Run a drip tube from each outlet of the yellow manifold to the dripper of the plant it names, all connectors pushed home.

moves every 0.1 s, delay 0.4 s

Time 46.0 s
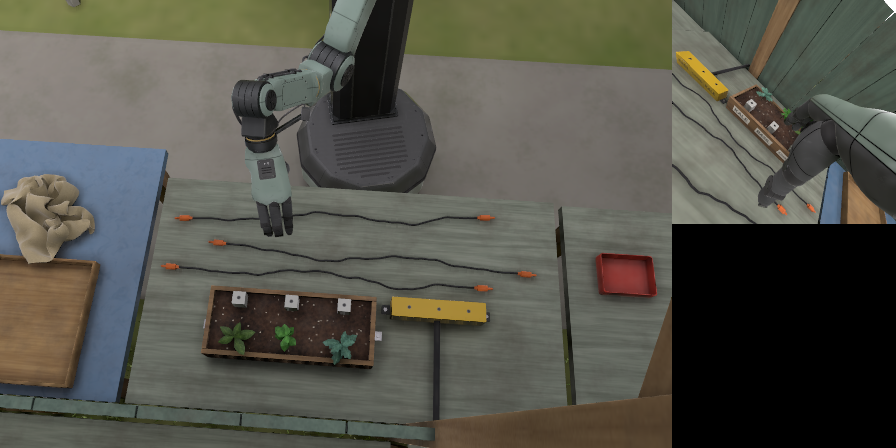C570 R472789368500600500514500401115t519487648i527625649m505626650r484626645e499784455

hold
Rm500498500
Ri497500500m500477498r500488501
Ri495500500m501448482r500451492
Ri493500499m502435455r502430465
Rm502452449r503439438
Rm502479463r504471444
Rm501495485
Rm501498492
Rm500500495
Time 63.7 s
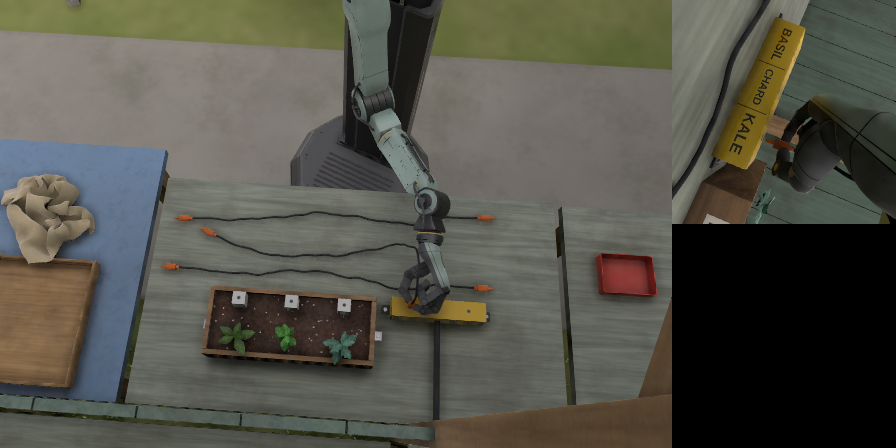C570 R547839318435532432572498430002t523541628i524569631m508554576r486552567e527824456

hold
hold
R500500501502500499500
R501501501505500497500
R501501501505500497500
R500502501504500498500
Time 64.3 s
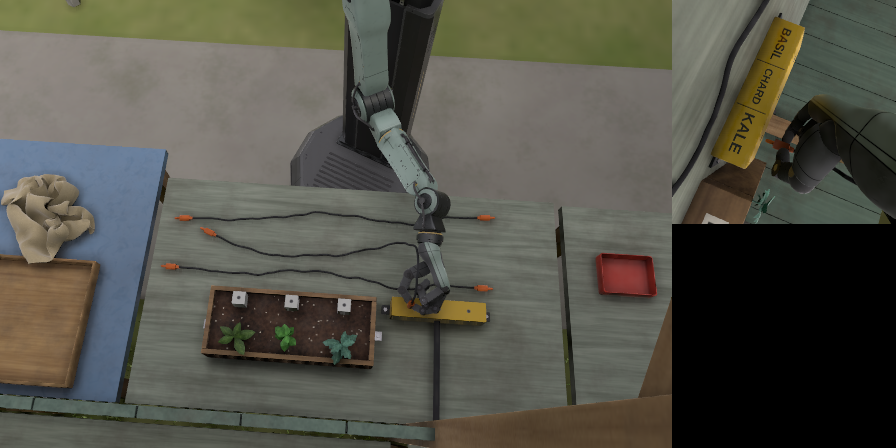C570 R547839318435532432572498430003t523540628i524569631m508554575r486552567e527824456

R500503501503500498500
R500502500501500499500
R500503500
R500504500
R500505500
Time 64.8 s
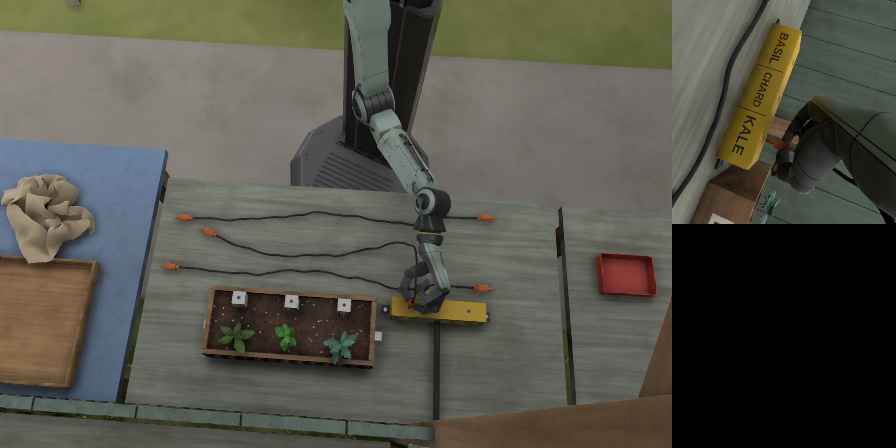C570 R548841319436540434572500430003t523540628i524569631m508554575r486552567e527823455

R500505500
Rt502508497i502492496m500500501
Rt502509496i502491495r500500501
Rt502511495i502489494
Rt503512495i502488493
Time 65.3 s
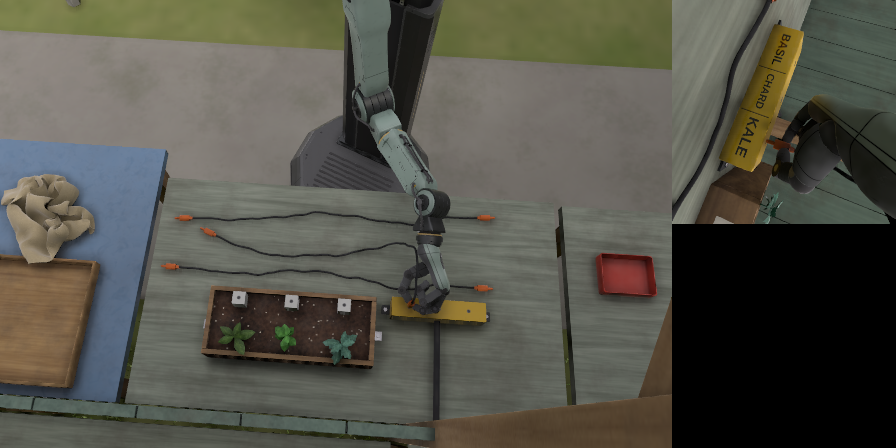C570 R548842319436540434572500430002t522540628i524569631m508554575r486552567e527823455

Rt503513494i502486492
Rt504514494i503486492
R499502500t503515493i503485492
R499497500
R499492500
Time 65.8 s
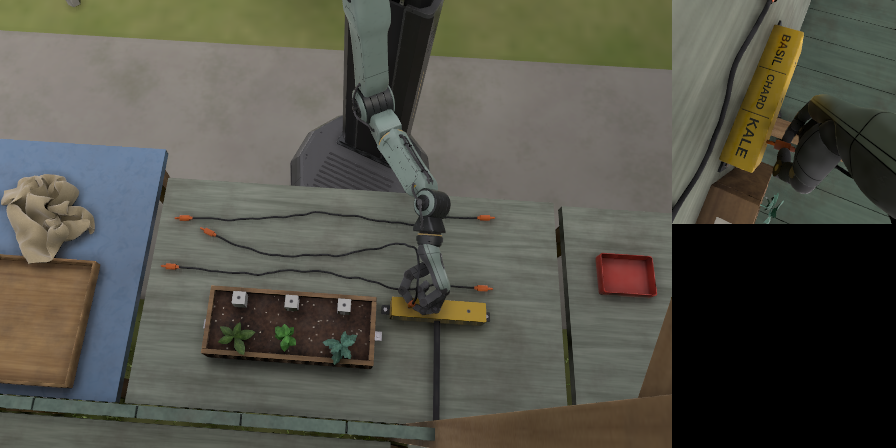C570 R548842319436540434572500430002t522541627i524569630m508554576r486552568e527823455

R500492500t503513494i503487493
Rt502509497i502491496m500500499r500500499
Rt502506498i501493497
Ri499493497
hold
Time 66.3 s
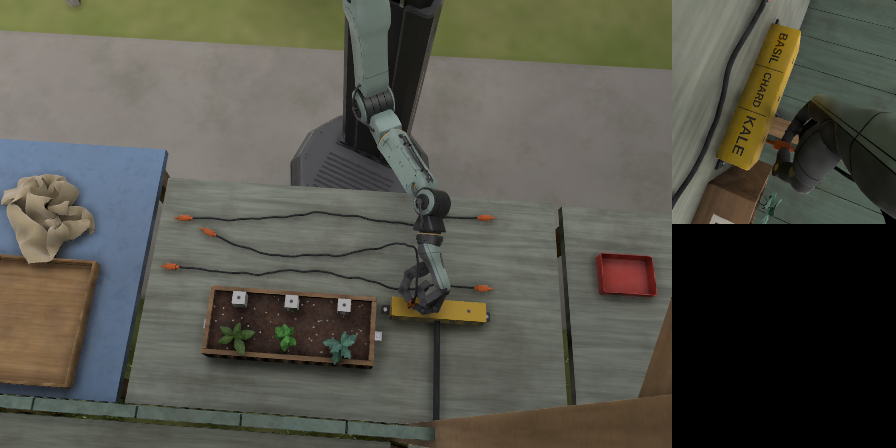C570 R548840319436540434572500430002t523541628i525569630m508554576r486552568e527823455

Rm500500501
hold
hold
R499500499501500499500
R498501498503500498500
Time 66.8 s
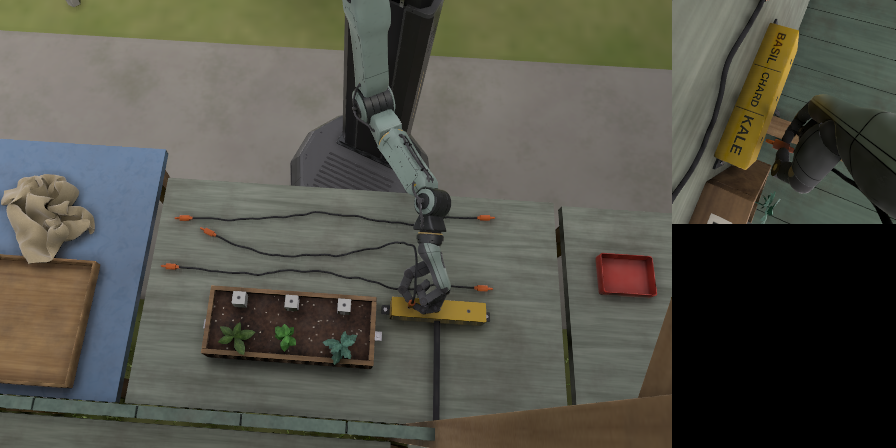C570 R548840319436540434572500430003t524540628i524569631m508554575r486552567e528823455

R498501497503500498500
R499502497502500499500
R500503499502500499500
R500503500
R499503500500500500500
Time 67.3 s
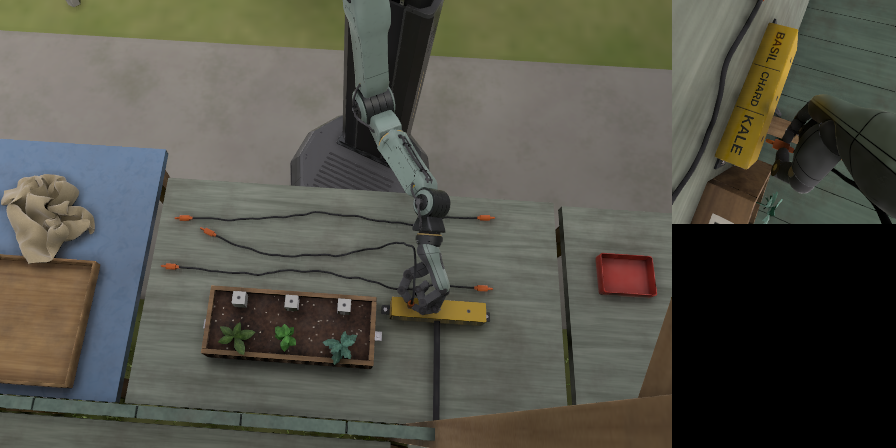C570 R547840318437543435572500430003t524540628i524569631m508554576r486552567e528823453

R499504500
R500505500
R500505501
Rt501509497i502491496
Rt501510496i502490494r500500501
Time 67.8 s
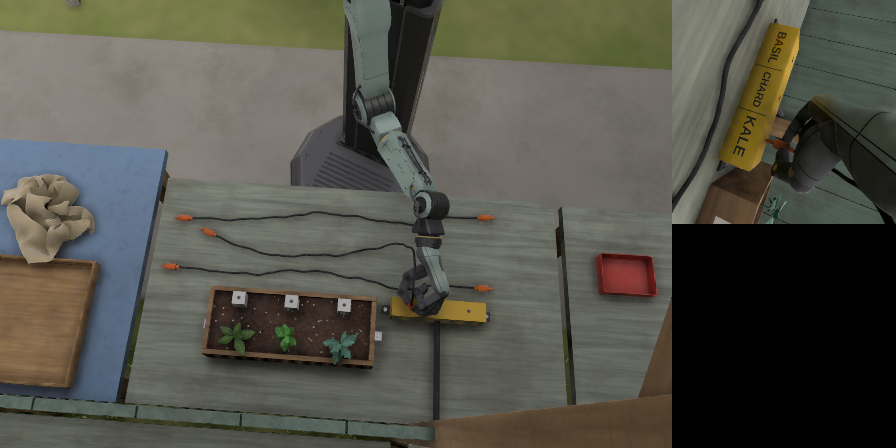C570 R547842318437544436572501430003t524540628i524569631m508554576r486552567e528823453

Rt502512495i503488493
R499504500t502513494i502487492
Rt503514494i503486492
Rt503515493i503485491
R499503500
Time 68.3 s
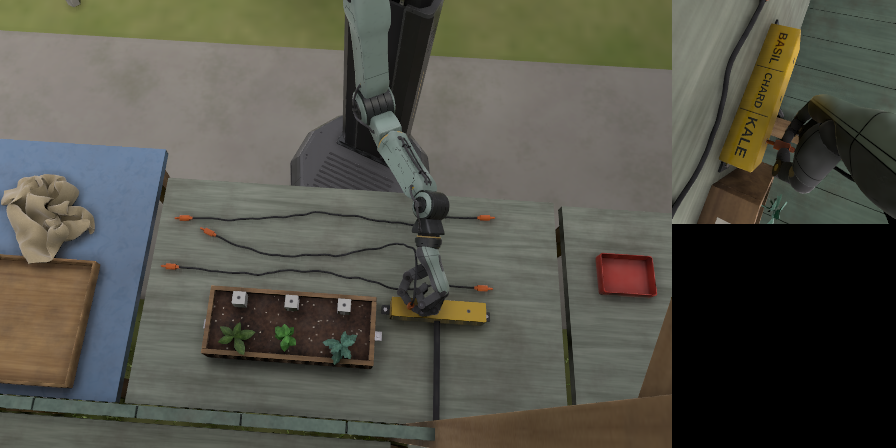C570 R547842318437544436572501430002t522541628i525569631m508554576r486552567e528823453

R499497501i499484490
R499490503
R500484503
R500481501t502511495i500488494m500500499r500500499
R500480500t502506497i500492496
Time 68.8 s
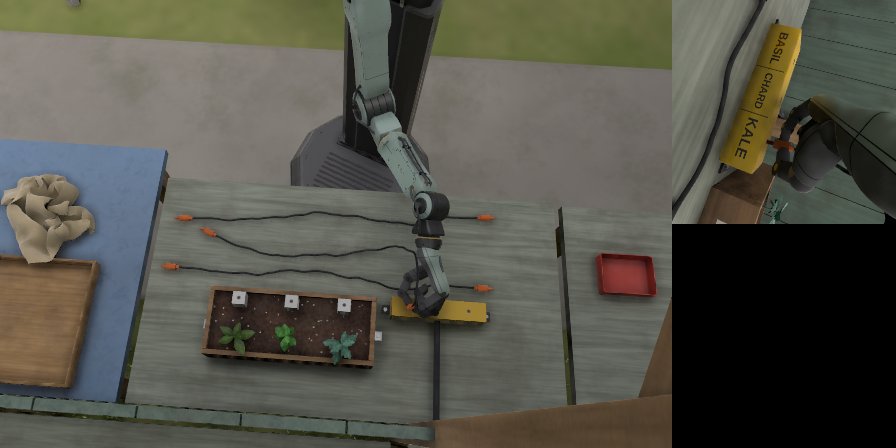C570 R547842318437545436572501430001t523541628i528569631m508554576r486552568e528823453

R500482500t502506498i500493497
R500489500
hold
hold
hold
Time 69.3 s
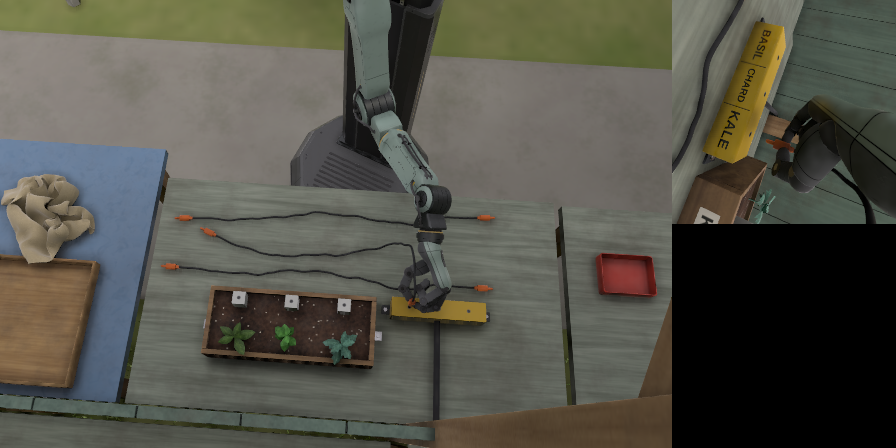C570 R547832318437545436572501430002t524540628i525569631m508554575r486552567e528823452

hold
hold
R500500500
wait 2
R501510502502500501500
R502519504503500502500
R502521503503500502500
R501518502502500502500
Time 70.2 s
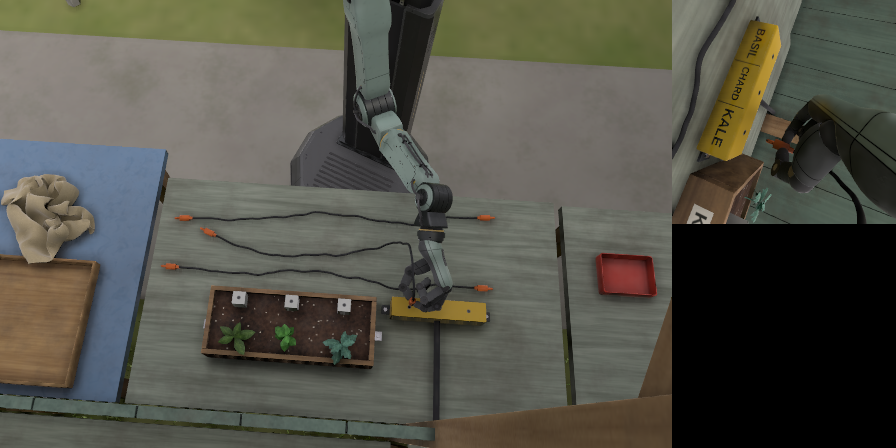C570 R547832318437544436572501430003t524540629i524569631m508554575r486552567e528822452

R501512501
R500506500
R500504500
R500504500
R500504500
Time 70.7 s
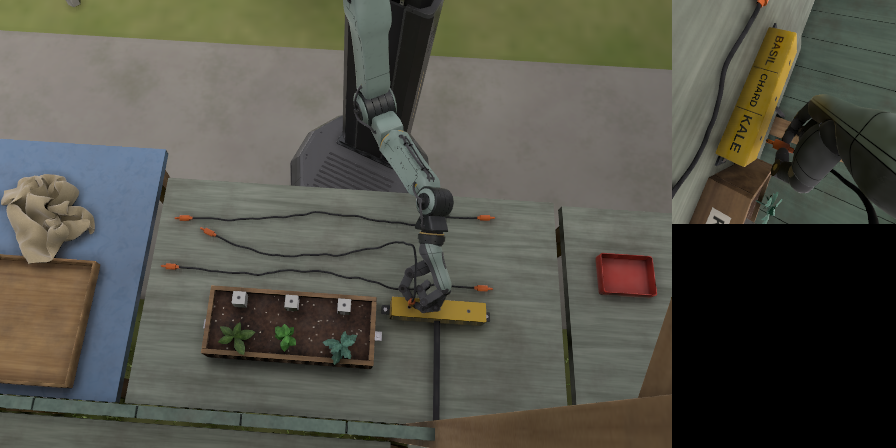C570 R548841320436545438571506430003t524540629i524569631m508554575r486552567e528823452

R499505500t501508496m500500501
Rt501510495i501491495r500500501
Rt502511495i502489494
Rt502512494i502488493
Rt503514494i503486493
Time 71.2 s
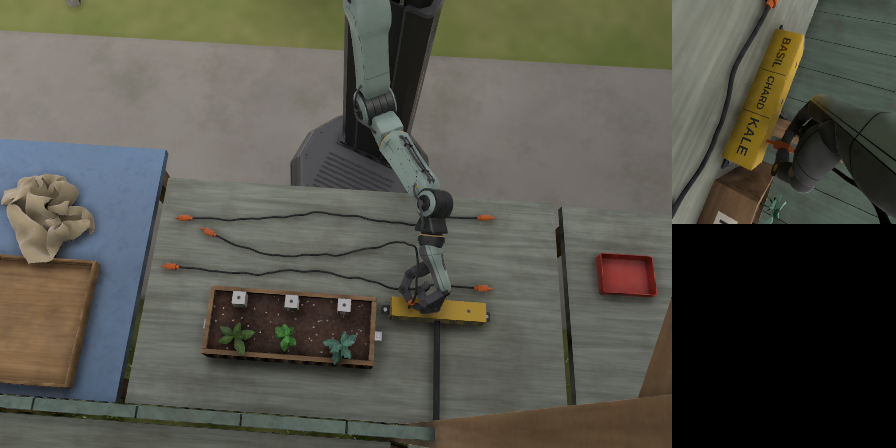C570 R548842319436545438572506430003t523540628i524569631m508554575r486552567e528823453

R499504501t503515493i503485492
hold
hold
R499498501
R499492501
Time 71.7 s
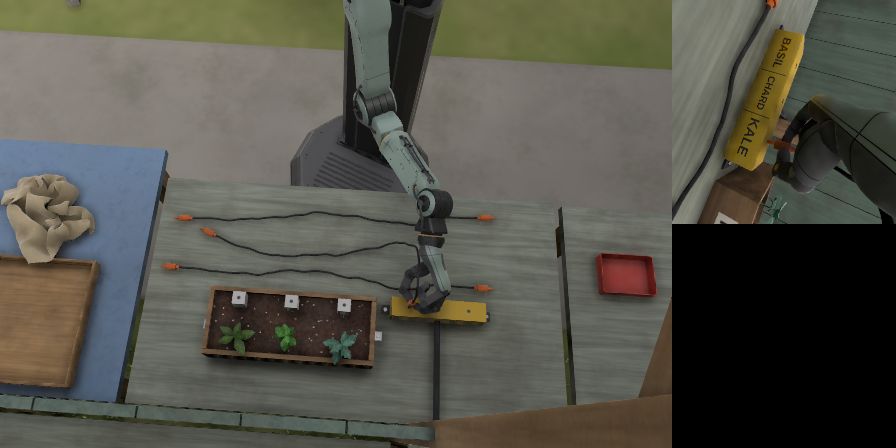C570 R548842319436545438572506430002t523541628i525569630m508554576r486552568e528823453

Rt502513494i502487492
R500497500t502509496i501491495m500500499r500500499
R500499500t501506498i500493497
hold
hold
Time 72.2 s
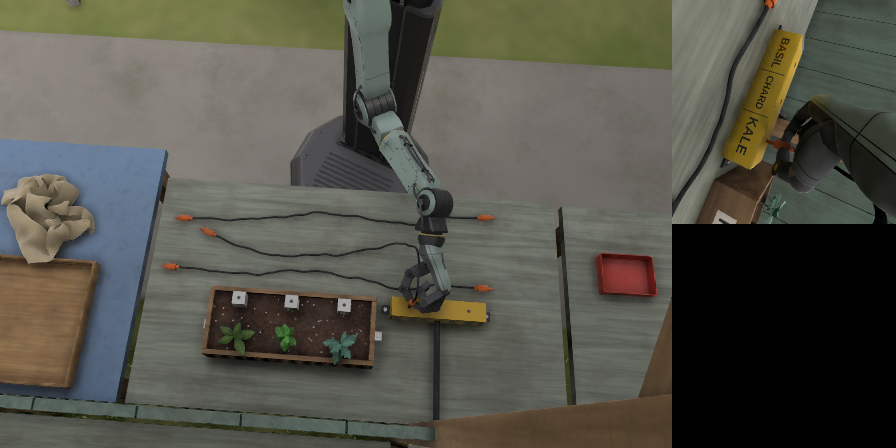C570 R548840320436545438572506430002t523541628i525569631m508554576r486552568e528823452

hold
hold
R499500499500500498500
R498501498500500495500
R498501497500500495500
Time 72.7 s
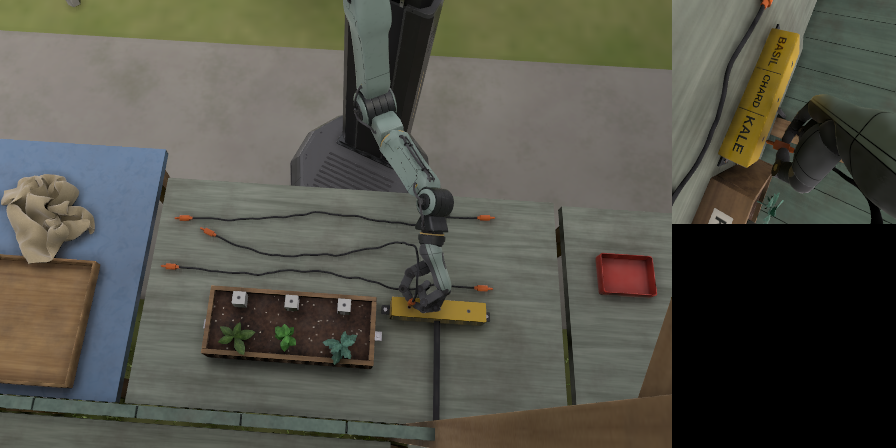C570 R548840320436545438572506430002t523540628i524569631m508554575r486552567e528823452

R498502498500500497500
R499502499499500498500
R500503500
R500504500
R500505500
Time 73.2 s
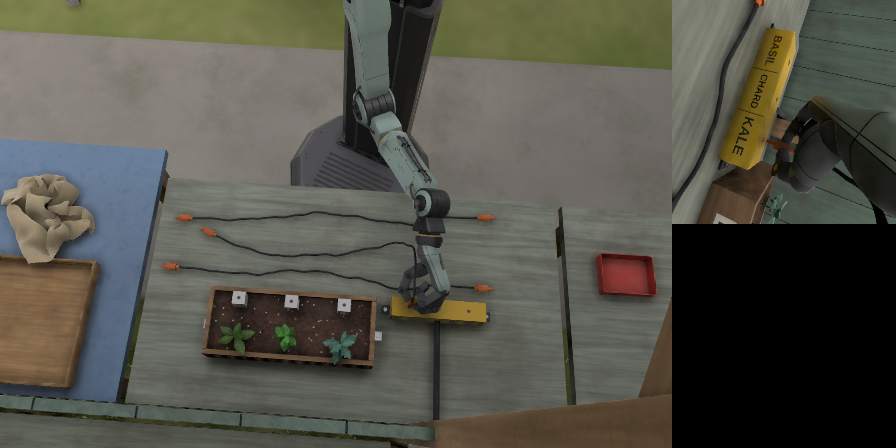C570 R547841319438549438572502430002t523540628i524569631m508554575r486552567e528823452

R500504500
R500503501
R500502501
hold
Rt502509496i502491495m500500501r500500501
